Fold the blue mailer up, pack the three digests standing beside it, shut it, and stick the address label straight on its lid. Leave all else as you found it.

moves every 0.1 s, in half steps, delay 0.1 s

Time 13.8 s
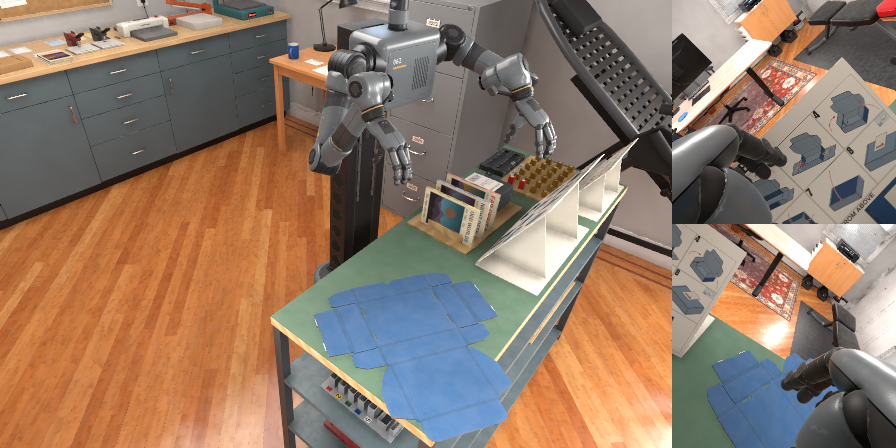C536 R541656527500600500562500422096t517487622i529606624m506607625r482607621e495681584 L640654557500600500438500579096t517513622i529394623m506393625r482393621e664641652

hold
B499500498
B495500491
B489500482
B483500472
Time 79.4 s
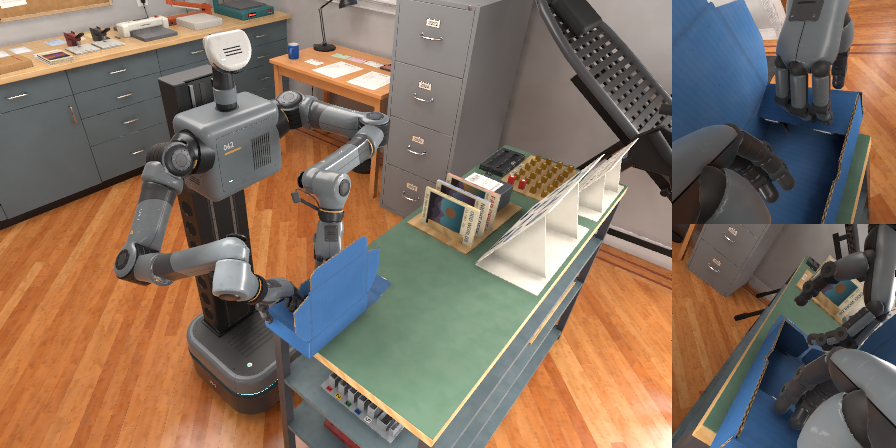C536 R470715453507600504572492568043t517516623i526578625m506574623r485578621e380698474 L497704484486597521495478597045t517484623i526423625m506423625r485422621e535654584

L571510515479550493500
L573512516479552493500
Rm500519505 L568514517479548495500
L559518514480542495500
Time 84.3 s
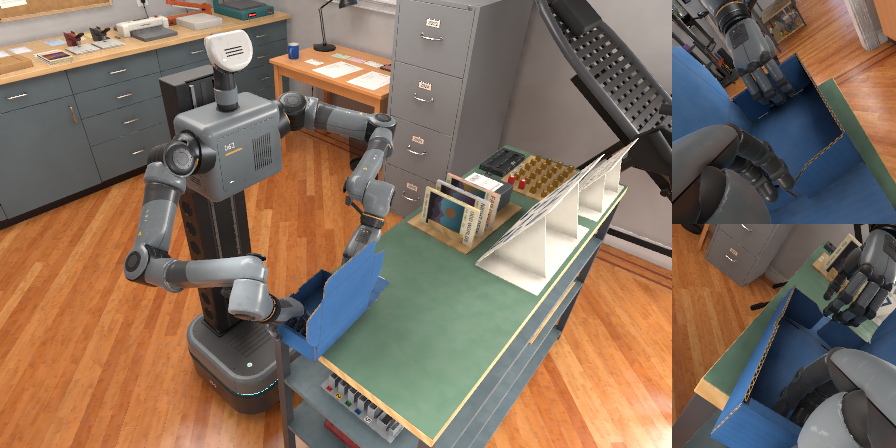C536 R474726446500600500570500572033t517524623i526570624m506575624r485574621e387697472 L517716491500600500546500589045t517484623i526423625m506422624r485422621e539663600

R511500485500500500500t501507499i500496500m500497500r500497500 Li500499499
R513498486t501508499i500495500m500497500r500497499
R510496491t501509498i500495499m500497500r500496499 Li500499500
R503494497t501510498i500495499m500497500r500496499
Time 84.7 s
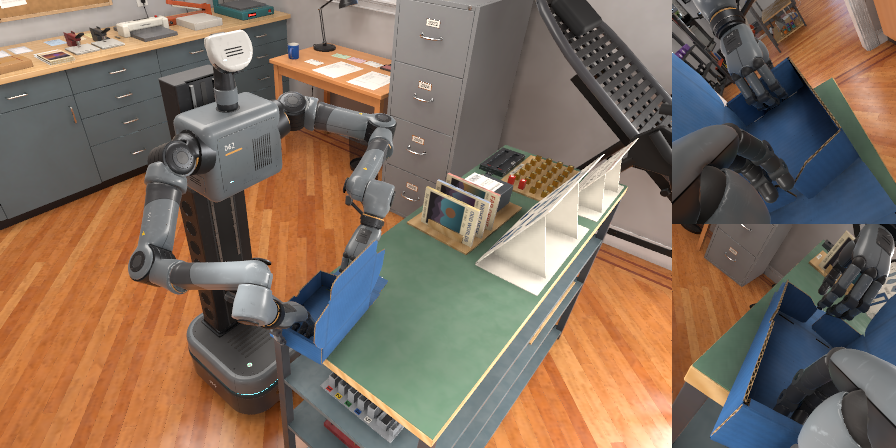C536 R477726443500600500569500572028t517526623i525568624m506573624r485573621e391695470 L517716491500600500546500589045t517484623i526423624m506422624r485422621e539663600

R499494502t501511498i500494499m500496500
R499494502t501512497r500496499
R500496500t502513497i500494499m500496499
R501496498t502515496i499492498m500495499r500496499
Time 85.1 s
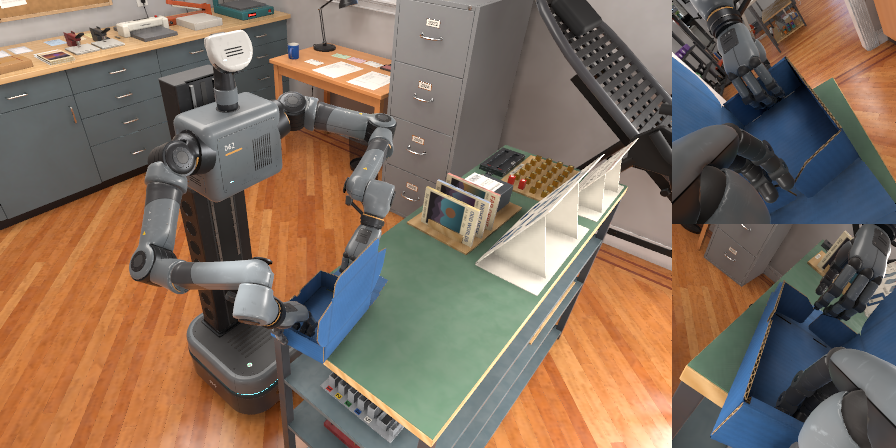C536 R477725442500600500569500572023t516528623i525565624m506570624r485572621e391695470 L517716491500600500545500589045t517484623i526422624m506422624r485422621e539663600

R499496497t502516496
Rt502517496i499491498m500495499r500496499
R497498497t502517495m500494498
R497498497t502519494i499489497m500493498r500495499
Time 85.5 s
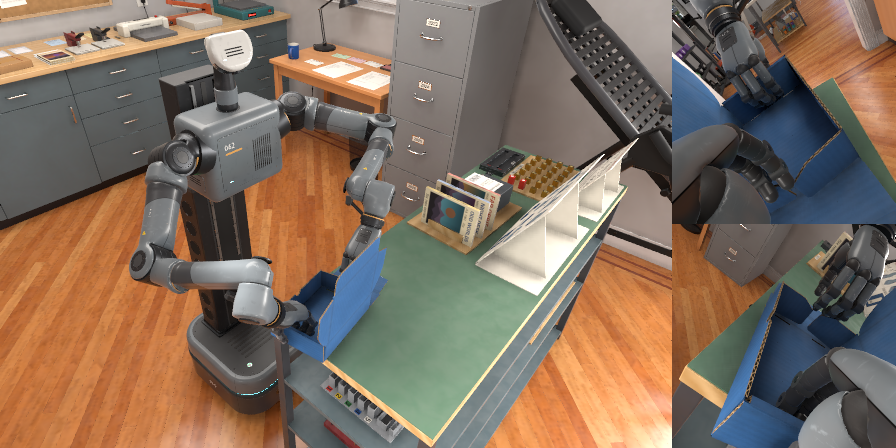C536 R477724442500600500569500572021t516530623i525565624m506569624r485572621e391694470 L517716491500600500545500589045t517484623i526422624m506422624r485422621e539663600

R497498497t502520494i499488497m500492498
Rt503521493i499488496 Li500500501
hold
Rt503523492i499487496m500492497r500495499
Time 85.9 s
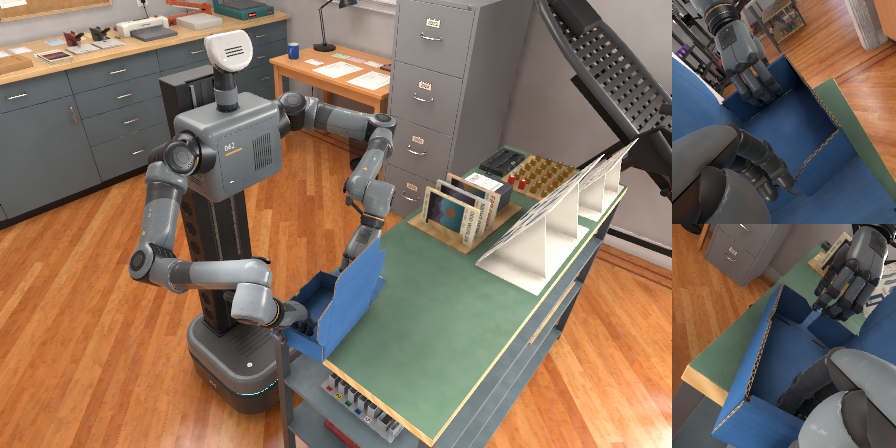C536 R476724441500600500569500572020t516530623i525564625m506568625r485571620e391694470 L517716491499600500545500589045t517484623i526422625m506422624r485422621e539663600

hold
Rt503525491i499487496m500492497r500495499
Rt504526490i499486495m500491497r500495499
Li500499499
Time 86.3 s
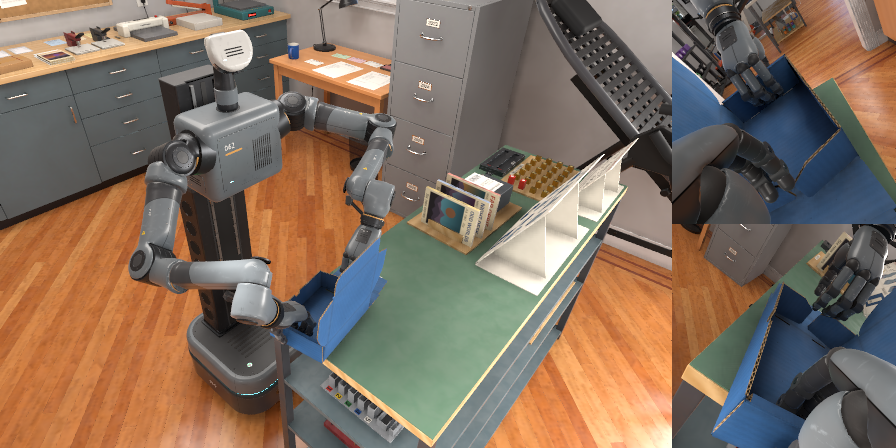C536 R476724441500600500569500572017t516531623i525562624m506567624r485570620e391694470 L517716491499600500546500589045t517484623i526423625m506422624r485422621e539663600

Rt503527490i499486495m500492497r500495499
hold
Rt503526489i499486495m500492497r500495499
Rt503523490i499485495m500491497r500497500
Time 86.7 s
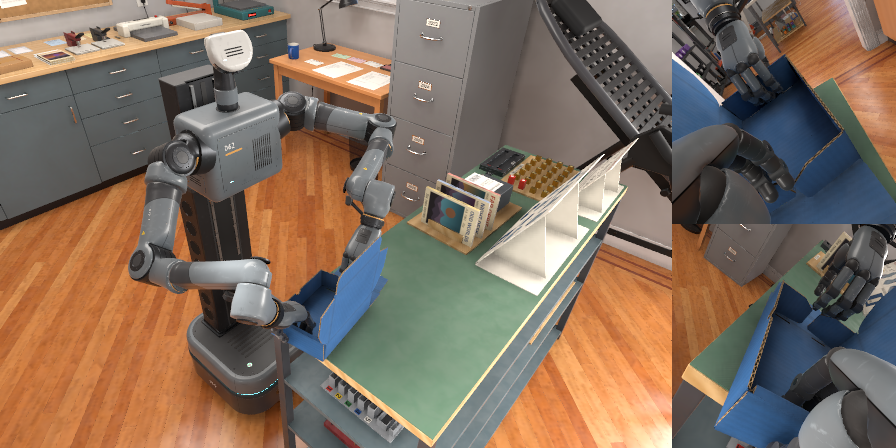C536 R476724441500600500569500572005t517540621i525558623m506563623r486568620e391694470 L517716491500600500546500589045t517484623i526423624m506422624r485422621e539663600

Rt503522490i499484494m500490497
Rt504524489r500496499
R500498500t504526487i499483492m500489496r500496499
R502496501t504528486i499482492r500496499 Li500500501
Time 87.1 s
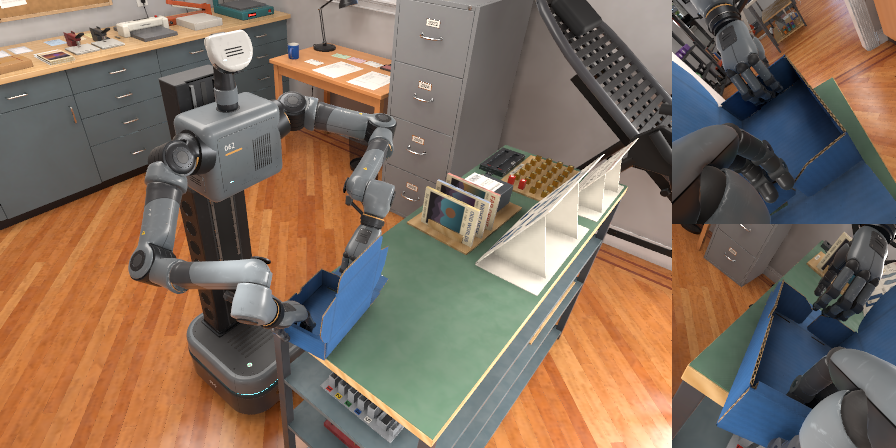C536 R476724442500600500569500572005t517539622i524557624m506562623r486567620e391694470 L517716491499600500545500589045t517484623i526422624m506422624r485422621e539663600

R503496503
R504496506
R505496504
R502496501
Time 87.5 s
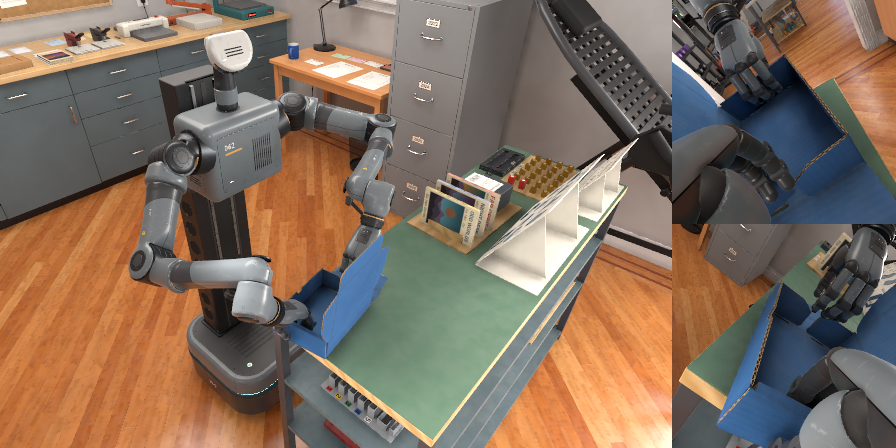C536 R477723442500600500569500572004t516539622i524557624m506561623r486567620e391694470 L517716491500600500545500589045t517484623i526423625m506422624r485422621e539663600

hold
R497498497 Lr500500499
R496500494
R496504494
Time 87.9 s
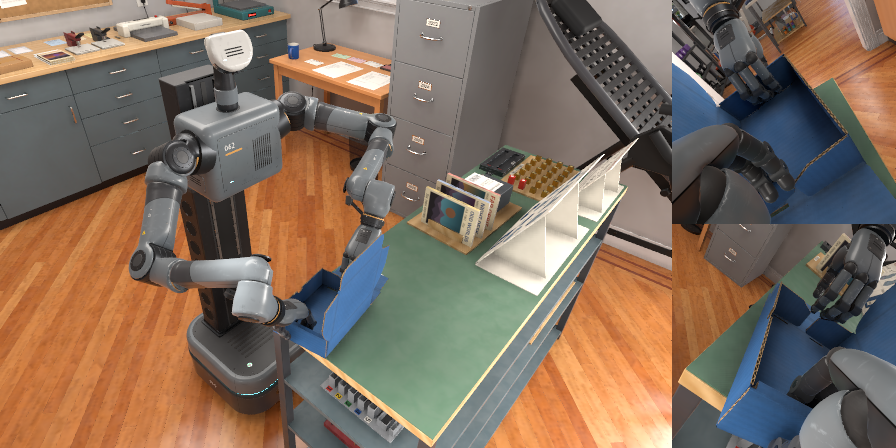C536 R477722442500600500569500572004t516539622i524557624m506562623r486567620e391694470 L517716491499600500545500589045t517484623i526423625m506422624r485422621e539663600

Rm500489495r500495499
Li500499499r500500501
R500500500
hold
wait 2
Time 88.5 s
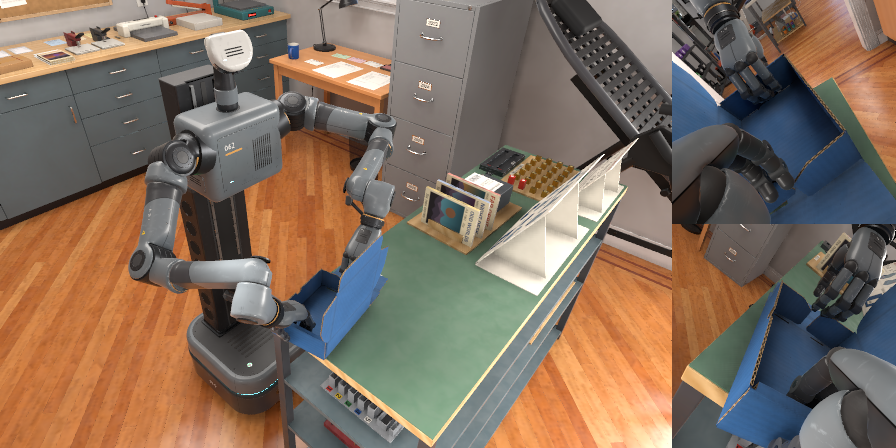C536 R476723441500600500569500572004t516539622i524557624m506562623r486566620e391694470 L517716491500600500546500589045t517484623i526422624m506422624r485422621e539663600

hold
R499498502
Li500500501
R499498502
hold
Ri499483493r500494498
